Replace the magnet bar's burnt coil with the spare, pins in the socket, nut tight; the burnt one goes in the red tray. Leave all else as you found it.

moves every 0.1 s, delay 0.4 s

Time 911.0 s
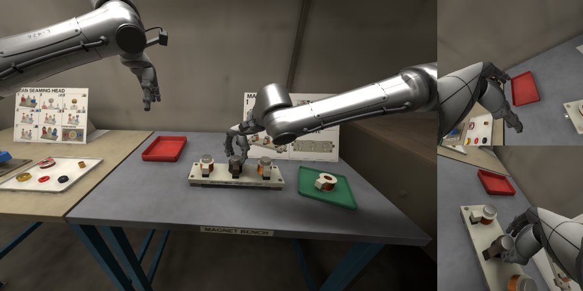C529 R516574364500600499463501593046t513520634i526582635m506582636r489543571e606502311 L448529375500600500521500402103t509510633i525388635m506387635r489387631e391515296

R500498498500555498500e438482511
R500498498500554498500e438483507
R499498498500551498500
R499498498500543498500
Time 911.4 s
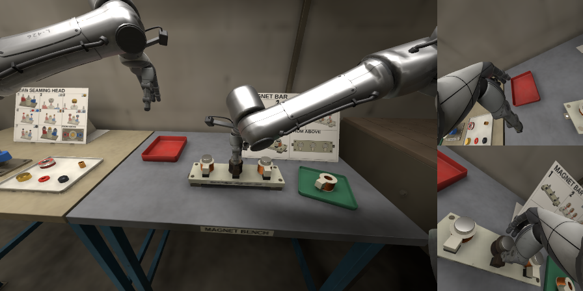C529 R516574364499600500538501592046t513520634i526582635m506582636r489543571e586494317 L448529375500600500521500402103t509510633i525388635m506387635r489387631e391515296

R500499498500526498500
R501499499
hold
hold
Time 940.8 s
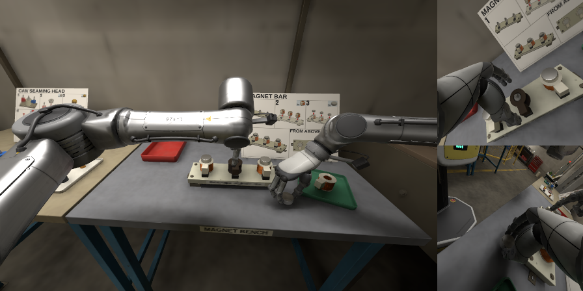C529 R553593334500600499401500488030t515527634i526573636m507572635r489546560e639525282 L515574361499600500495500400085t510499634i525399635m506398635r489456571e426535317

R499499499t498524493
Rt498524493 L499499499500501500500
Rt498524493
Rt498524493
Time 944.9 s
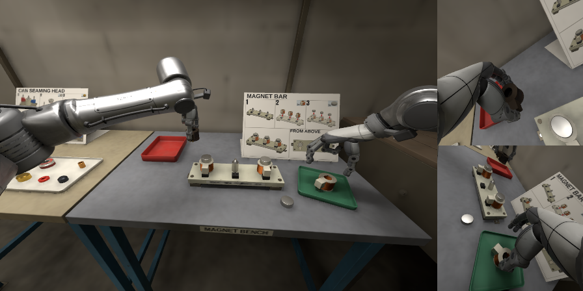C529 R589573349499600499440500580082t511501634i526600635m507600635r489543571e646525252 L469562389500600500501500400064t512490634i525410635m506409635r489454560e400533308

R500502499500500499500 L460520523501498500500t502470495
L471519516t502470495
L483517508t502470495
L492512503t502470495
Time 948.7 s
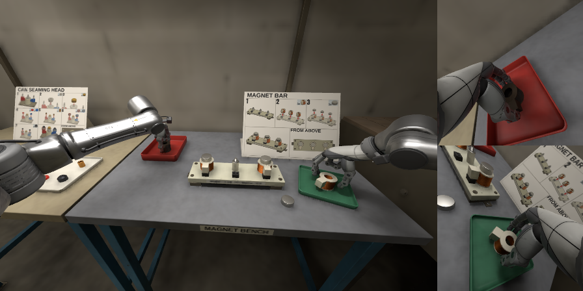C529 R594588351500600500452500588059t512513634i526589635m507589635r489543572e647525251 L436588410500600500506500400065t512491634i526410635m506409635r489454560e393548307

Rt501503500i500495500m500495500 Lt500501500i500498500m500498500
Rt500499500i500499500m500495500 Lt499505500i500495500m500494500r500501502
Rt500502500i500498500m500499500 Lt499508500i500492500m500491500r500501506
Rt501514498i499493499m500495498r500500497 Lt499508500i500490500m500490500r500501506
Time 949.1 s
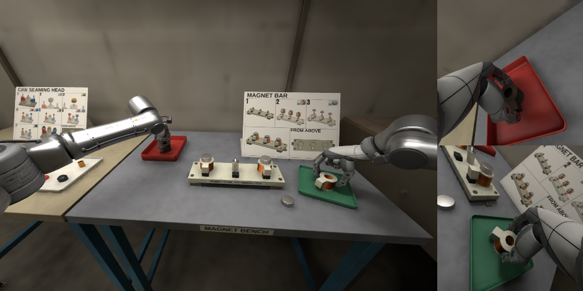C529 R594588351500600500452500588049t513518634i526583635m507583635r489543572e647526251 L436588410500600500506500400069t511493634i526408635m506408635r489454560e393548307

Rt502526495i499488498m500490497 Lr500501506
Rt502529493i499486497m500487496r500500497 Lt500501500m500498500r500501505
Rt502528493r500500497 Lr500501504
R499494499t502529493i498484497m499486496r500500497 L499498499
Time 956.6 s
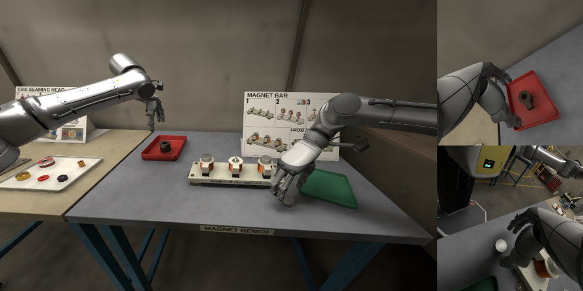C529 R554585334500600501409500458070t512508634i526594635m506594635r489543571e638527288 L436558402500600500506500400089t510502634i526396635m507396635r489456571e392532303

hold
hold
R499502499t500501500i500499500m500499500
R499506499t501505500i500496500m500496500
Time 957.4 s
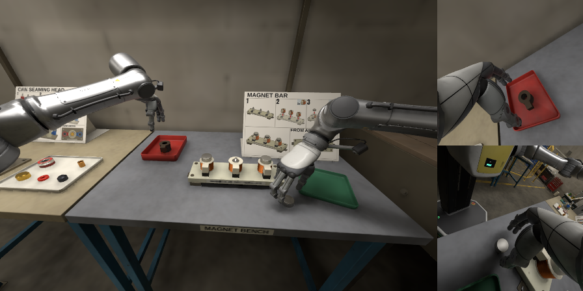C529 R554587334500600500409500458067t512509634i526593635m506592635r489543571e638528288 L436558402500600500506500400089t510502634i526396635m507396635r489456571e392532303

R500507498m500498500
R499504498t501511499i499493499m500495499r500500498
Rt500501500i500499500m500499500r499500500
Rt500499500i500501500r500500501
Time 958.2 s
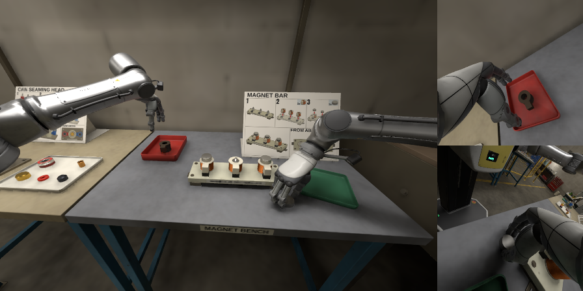C529 R554593333500600500409500458044t514521634i526581635m506582635r489543571e638529289 L436558402500600500506500400089t510502634i526396635m507396635r489456571e392532303

hold
Rt501504500i500495500m501495500
Rt501503500i500495500m501495500
Rt500499500i500495500m500495500
Rt500498500i500495500m500495500
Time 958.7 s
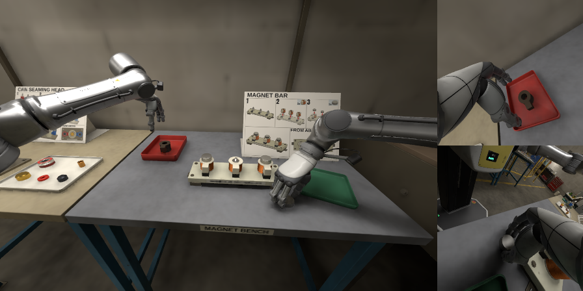C529 R554593333500600500409500458038t514523634i526578635m506578635r489543571e638529289 L436558402500600500506500400089t510502634i526396635m507396635r489456571e392532303

Ri500501500m500495500
Ri500501500m500495500
Rt501506499i499496499m500498499
Rt501516497i499491498m499495497r500500497
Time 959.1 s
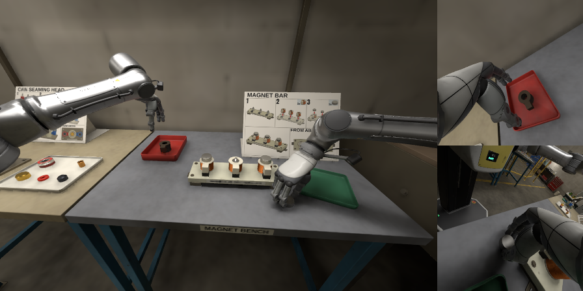C529 R554593333500600500409500458034t514522634i526573636m507572635r489543571e638529289 L436558402500600500506500400089t510502634i526396635m507396635r489456571e392532303

Rt501515497
R499498499t501516497i499492498m500494497r500500497
R499494499t501518496i499491497m500493497r500500497
R498488500t501520495i499490497m500492497r500500497
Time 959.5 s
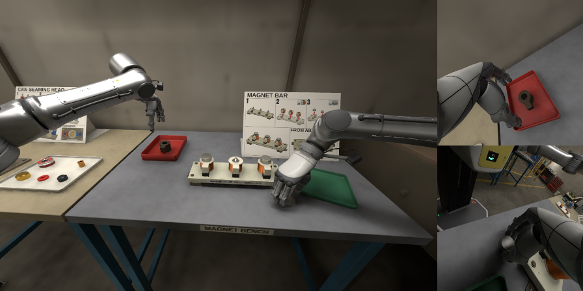C529 R554593333500600500409500458031t514523634i525571635m507570635r489544571e638529289 L436558402500600500506500400089t510502634i526396635m507396635r489456571e392532303

R495475502500497500500t501520495i499489497r500500497
R491463506500492500500t501520496r500501497
R482456513500484499500t501523495i498488497m500491497r500501497e478494535
R473456520500476499500t502525493i497486496m500489496r500501497e465494551
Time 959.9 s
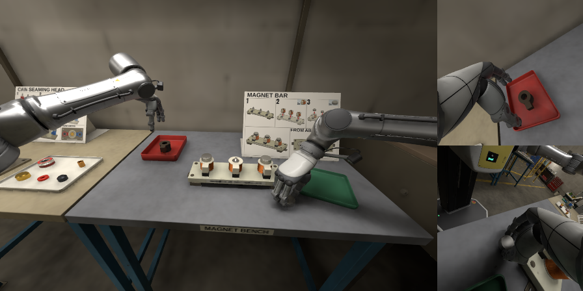C529 R553591334500600500409500458029t514524634i526571635m507569634r489544566e638529289 L436558402500600500506500400089t510502634i526396635m507396635r489456571e392532303

R465460526499470500500t502528492i497485496m499488496e452496562
R461467528499467500500t502527491r500501498e442499564
R459473530500464499500t502527491i498484495m499488495e433500562
R458480530501463499500t502527492r500502499e427500556
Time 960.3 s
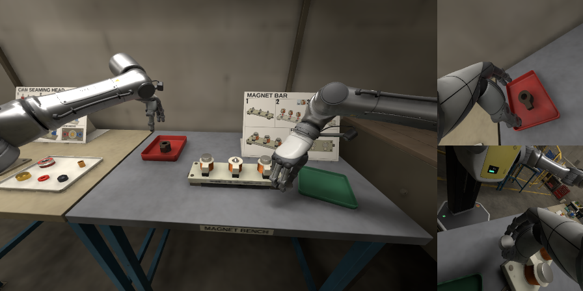C529 R547576339500600501420500440029t514525634i526571635m507569635r489545562e630527301 L436558402500600500506500400089t510502634i526396635m507396635r489456571e392532303

R457487531501463500500t502527492
R459495530501464500500t502527492
R466504524501470499500t502527492e435503528
R474511517501478499500t502527492e450492515
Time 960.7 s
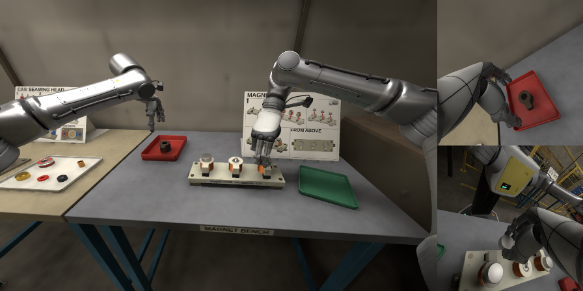C529 R531564351499600500458499409028t514525634i526571636m506569635r489546560e606526324 L436558402500600500506500400089t510502634i526396635m507396635r489456571e392532303

R486514509501487499500t502527492e470493507
R494513504501494500500t502527492e485500504
R499510501501498500500t501527492
R500505500t501527492
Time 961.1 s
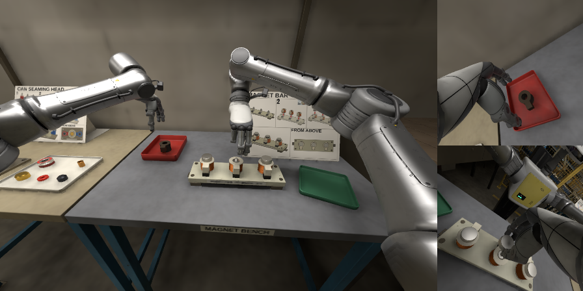C529 R518565361500600499499499400028t514525634i526571636m506569635r489547560e581526335 L436558402500600500506500400089t510502634i526396635m507396635r489456571e392532302

R500502499t501527492
Rt501527492
Rt501527492m500489496
Rt501527492
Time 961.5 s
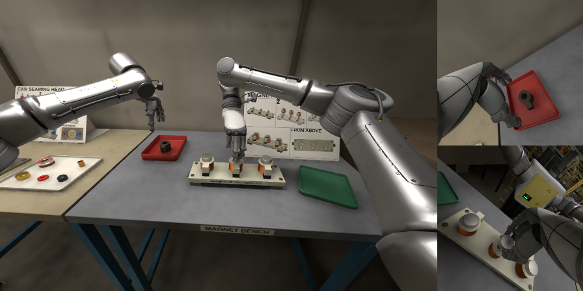C529 R516570363500600500505500400028t514525634i526571636m506569635r489547560e578526336 L436558402500600500506500400089t510502634i526396635m507396635r489456571e392531302

Rt501527492
Rt501527492
Rt501527492
R501499499t501527492
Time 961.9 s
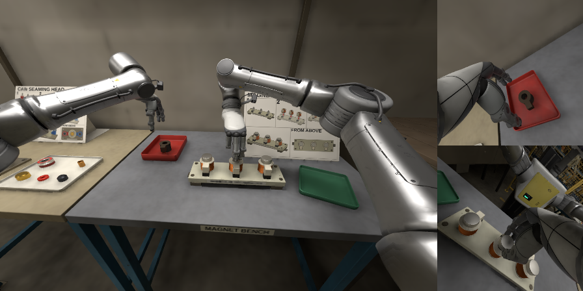C529 R516570363500600500505500400028t514525634i526571636m507569635r489547560e578526336 L436558402500600500506500400089t510502634i526396635m507396635r489456571e392531303

Rt501527492
Rt501527492
Rt501527492
Rt501527492
R499499498t501527492
R498501497t501527492
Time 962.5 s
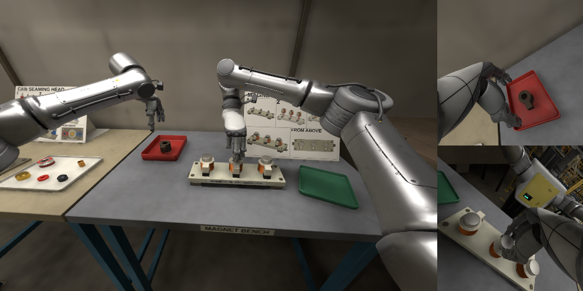C529 R516570363500600500505500400028t514525634i526571636m507569635r489547560e579526336 L436558402500600500506500400089t510502634i526396635m507396635r489456571e392531303

R498502497t501527492i497483495
R499502498t501527492
R500502498t501527492
R500503498t501527492
R501504499t501527492
R500504499t501527492
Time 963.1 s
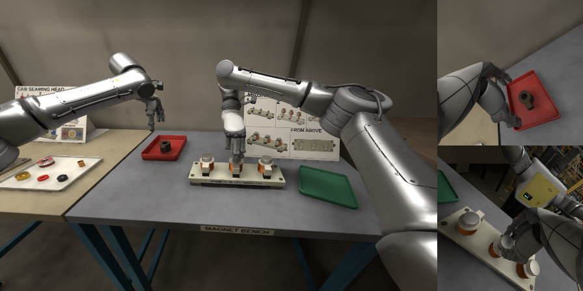C529 R516571363500600500505500400028t514525634i526571636m507569635r489547560e578526337 L436558402500600500506500400089t510502634i526396635m507396635r489456571e392531303

R500503499t501528492
Rt501528492
Rt501528492
Rt501528492
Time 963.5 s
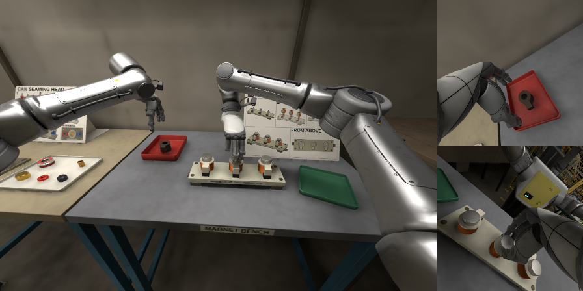C529 R515573363500600500505500400028t514525634i526571636m507569635r489547560e579527337 L436558402500600500506500400089t510502634i526396635m507396635r489456571e392531302

Rt501528492 L500499499
R501501498500502500500t501528492
R500501498500506500500t501528492
R499501499500513500500t501528491m500490496
R499501499500522500500t501528491
R499501499500534500500t501528491e522496492
R498501499500546500500t501528491
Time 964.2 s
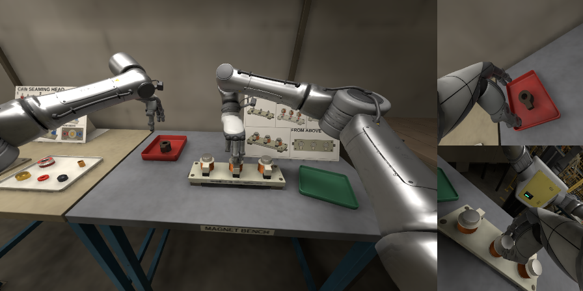C529 R515573363500600500503500400029t514524634i526570636m507568635r489547560e579528337 L436558402500600500506500400089t510502634i526396635m507396635r489456571e392532303

R498500499501554500500t501529492e541491481
R499500499501556501500t501529492i497485495m499491497
R499500500500556501500t501530491e542486472
R499500500500556501500t501530491m500492497
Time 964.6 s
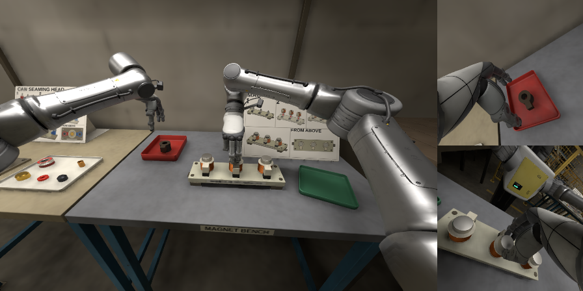C529 R515573363501600500466500406029t514524634i526570636m507568635r489547560e588526333 L436558402500600500506500400089t510502634i526396635m507396635r489456571e392532303

R498500500501556501500t501530491
R499500500501555501500t501530491e525477470
R499500500501553501500t501530491i498486495e514470472
R499500500501550501500t501530491
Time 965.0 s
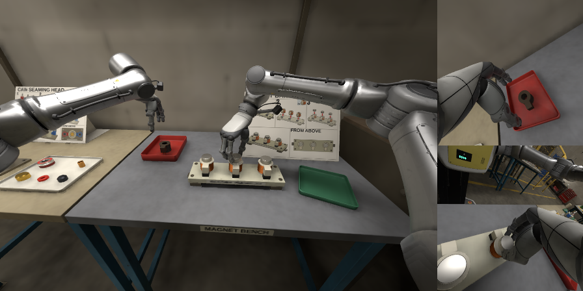C529 R514573364502600500410501457029t514523634i526569635m507567635r489547560e605519322 L436558402500600500506500400089t510502634i526396635m507396635r489456571e392532303

R499500499502547501500t501530491
R499500499502547501500t501530491e496486493
R499500499501548501500t501530491
R499500499501551501500t501530491
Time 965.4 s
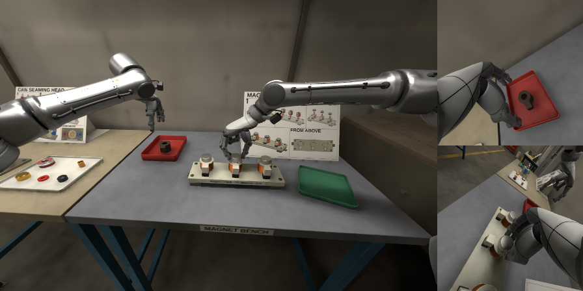C529 R515573365502600499405502532029t514523634i526569635m507567635r489547560e612509311 L436558402500600500506500400089t510502634i526396635m507396635r489456571e392532303

R499500499501554500500t501530491e470486515
R499500499501555499500t501530491
R499500499501556499500t501530491e448478518
R499500499501556499500t501530492m499493498
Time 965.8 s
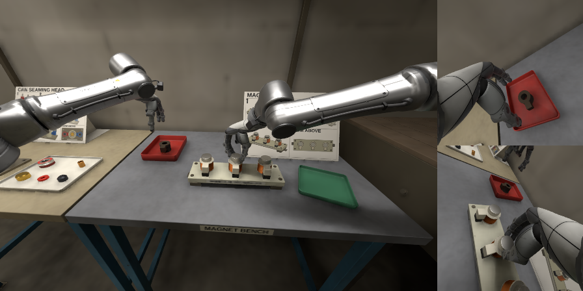C529 R515573365500600499446501584029t514523634i526569635m507567635r489547560e609504310 L436558402500600500506500400089t510502634i526396635m507396635r489456571e392532303

R500500499501556499500t501530492e439480514
R500500499500556498500t501530491e437480510
R500500499500556498500t501530491m500493497e437483507
R499499499500549498500t501530491i498487496
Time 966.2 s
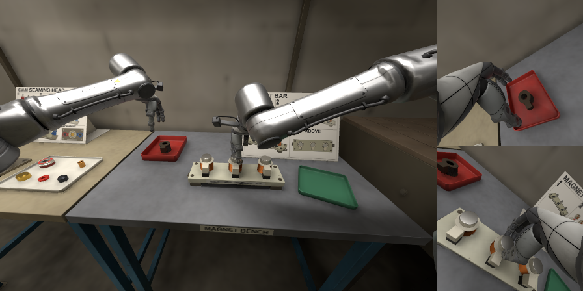C529 R516573365499600499521501598029t514523634i526569635m507567635r489547560e592496316 L436558402500600500506500400089t510502634i526396635m507396635r489456571e392532303

R500499499500539499500t501530491
R500500500500524499500t501531491
Rt501530491m500492497
Rt501530491
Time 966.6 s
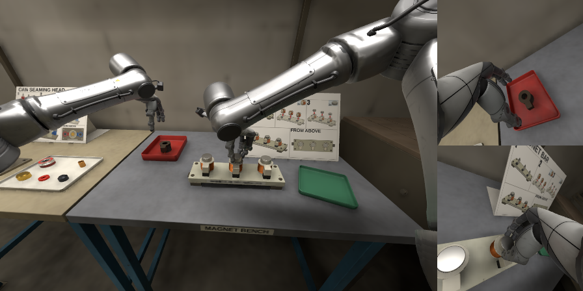C529 R517573364499600500583501555029t514523634i526569635m507568635r489547560e571489318 L436558403500600500506500400089t510502634i526396635m507396635r489456571e393532303

R500500501501501500500t501530491
Rt501530491
Rt501530491
R500500501500500500500t501527493i498487496
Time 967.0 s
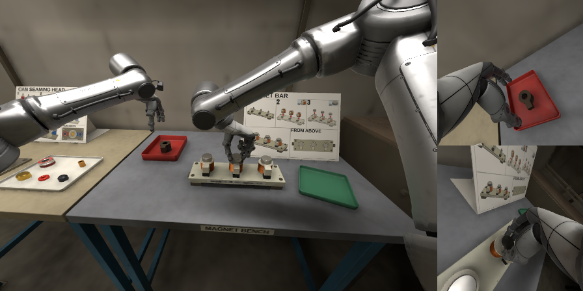C529 R517573364500600500595500530029t514523634i526570635m507568635r489547560e566489319 L436558402500600500506500400089t510502634i526396635m507396635r489456571e392532303

R500500501500498500500t500512498i499494499m500497499
R499500501500495500500t500499500i500501500m500501500
R499500501500487500500
R498500501500478500500
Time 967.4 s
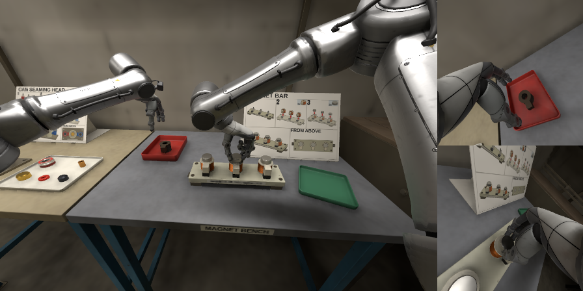C529 R517573364500600500596500529029t514523634i526570635m507568635r489547560e566489319 L436558402500600500506500400089t510502634i526396635m507396635r489456571e392532303

R498499500500465500500t500500499i500501500m500500499e525502496
R499498499500454501500t500499500i500502500m500500499
R499498498500447501500t499495500i500506500m500505500r500499502
R500498498500446501500t499494500i500509500m500511500r500498505e555516492
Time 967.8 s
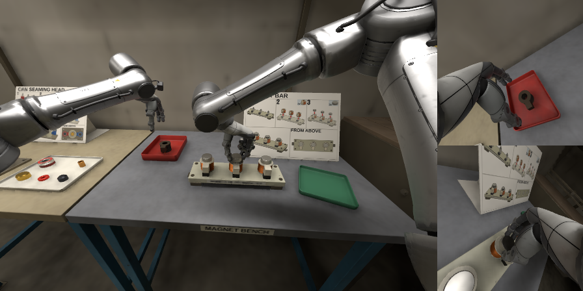C529 R517573364500600500589500546033t514521634i526571635m507571635r489547560e569489318 L436558402500600500506500400089t510502634i526396635m507396635r489456571e392532303

R500499499500446501500t500497500m500512499r500499506
R500499499500445502500t500501500m500506500r500499506e555523487
R500499499500445502500t500503500m500501500r500499505
R500498498500445502500m500498501r500498504
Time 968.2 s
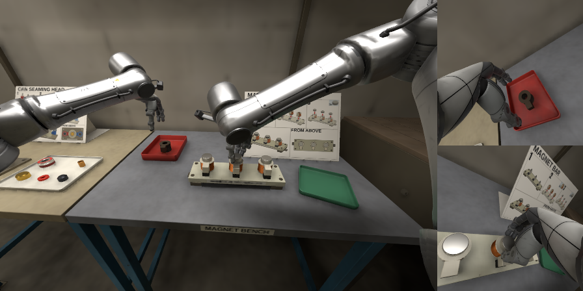C529 R516573364501600499538500592043t513517634i526577635m507577635r489546563e587493315 L436558402500600500506500400089t510502634i526396635m507396635r489456571e392532303

R500499499500448502500e531517488
R500499500500450502500m500499500
R500498500500453502500r500500501
R500498500500454501500e507522510
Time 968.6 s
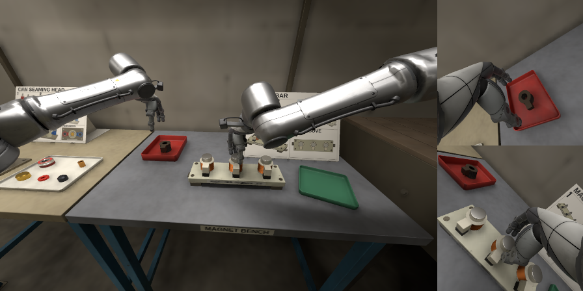C529 R515573364502600499462501593047t513519634i526581635m507583635r489544570e607502310 L436558402500600500506500400089t510502634i526396635m507396635r489456571e392532303

R499499499500454501500e504538522
R500500499499451501500e497542529
R500499498498448501500
R498498497498445500500
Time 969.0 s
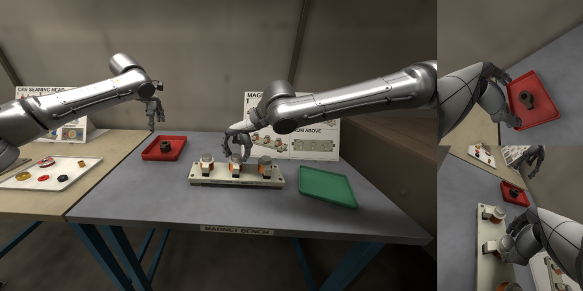C529 R516573364501600501412501548046t513519634i526581635m507582635r489543571e613507309 L436558402500600500506500400089t510502634i526396635m507396635r489456571e392532303

R497498496498445500500
R498499497498445500500e457519535
R499499498498445500500
R499499498499444499500e448511529
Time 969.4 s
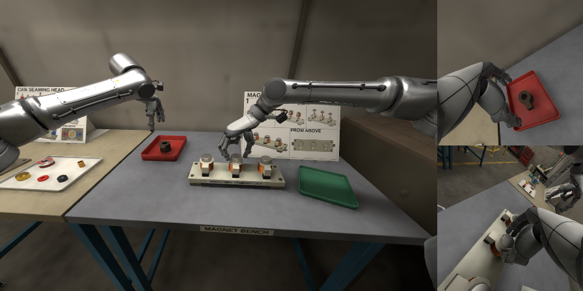C529 R516573364501600502403501477046t513519634i526581635m507582635r489543571e609521320 L436558402500600500506500400089t510502634i526396635m507396635r489456571e392532303

R499500497499445499500e448505524
R499499497499449498500
R499498497499456498500
R500499498499473498500e474503508
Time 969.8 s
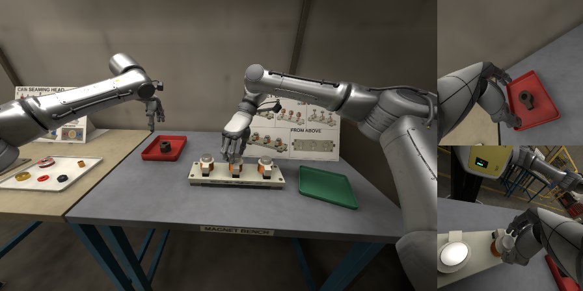C529 R516573363499600501439500421046t513519634i526581635m507582635r489543571e598526329 L436558402500600500506500400089t510502634i526396635m507396635r489456571e392532303

R500499499499489499500
R500499499500498499500
hold
R500499498t500501500i500498500m500498500
